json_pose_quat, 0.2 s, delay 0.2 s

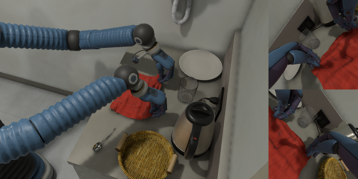R 813 447 810, 2 1 -100, 91 42 2, 0, tips 14 33 144, 23 43 143, 6 45 142, -11 42 138. L 771 619 809, -1 0 -100, -99 -11 1, 0, tips 14 -33 144, 23 -41 142, 6 -42 142, -11 -41 137. Camera 1013 -76 1613, -31 56 -77, 88 48 -1
{"right": {"position": [0.813, 0.447, 0.810], "rotation": [0.005, 0.539, 0.842, 0.007], "gripper": 0.000, "thumb": [0.014, 0.033, 0.144], "index": [0.023, 0.043, 0.143], "middle": [0.006, 0.045, 0.142], "ring": [-0.011, 0.042, 0.138]}, "left": {"position": [0.771, 0.619, 0.809], "rotation": [0.002, 0.746, -0.666, -0.003], "gripper": 0.000, "thumb": [0.014, -0.033, 0.144], "index": [0.023, -0.041, 0.142], "middle": [0.006, -0.042, 0.142], "ring": [-0.011, -0.041, 0.137]}}

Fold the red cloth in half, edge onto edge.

{"right": {"position": [0.805, 0.446, 0.815], "rotation": [0.008, 0.539, 0.842, 0.013], "thumb": [0.016, 0.045, 0.143], "index": [0.021, 0.036, 0.140], "middle": [0.006, 0.042, 0.141]}, "left": {"position": [0.765, 0.617, 0.814], "rotation": [-0.001, 0.746, -0.666, -0.002], "thumb": [0.015, -0.043, 0.143], "index": [0.021, -0.036, 0.139], "middle": [0.006, -0.039, 0.141]}}
